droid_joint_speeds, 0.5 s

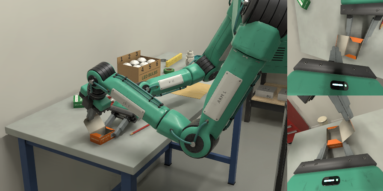R joints 23 23 -54 92 -124 31 -27, 560 39 19, 39 77 -50, 89 -46 -1, 49. L joints 20 1 -17 96 21 -89 -98, 626 64 82, 33 -36 -87, -79 40 -47, 0. Torso joints 783. Base. Camera 211 1255 631, 17 -92 -35, -98 -18 0

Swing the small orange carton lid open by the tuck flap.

[0.00, 0.00, 0.00, 0.00, 0.00, 0.00, 0.00, 0.60, 0.00, 0.00, 0.00, 0.01, 0.00, -0.01, 0.00, 0.73, 0.000, 0.000, 0.000, 0.000]
